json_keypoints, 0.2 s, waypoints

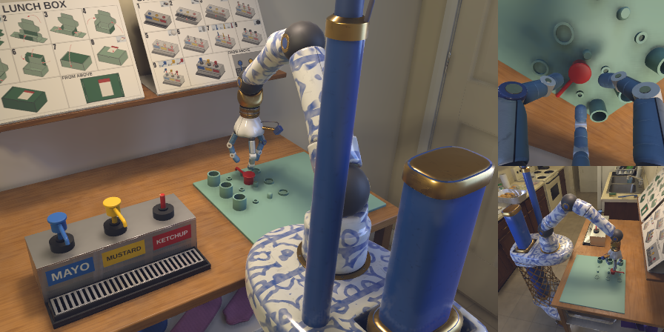R 565 -104 91, 0 2 -100, -17 99 2, 51, tips 0 -34 146, 29 17 146, -29 17 146. Base. Camera -550 630 790, 73 -49 -47, -54 -84 2
{"arm": {"points": [564.6, -106.1, 210.5, 570.9, -139.4, 90.0, 559.0, -68.9, 91.1], "thumb": [0.0, -33.8, 146.1], "index": [29.0, 16.9, 145.9], "middle": [-29.4, 16.6, 146.4]}, "base": [0.0, 0.0, 0.000]}

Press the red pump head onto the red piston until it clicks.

{"arm": {"points": [565.5, -108.0, 204.3, 572.3, -142.6, 84.0, 560.2, -71.4, 84.5], "thumb": [0.0, -33.0, 146.3], "index": [29.7, 17.9, 146.2], "middle": [-29.4, 16.5, 146.3]}, "base": [0.0, 0.1, 0.000]}
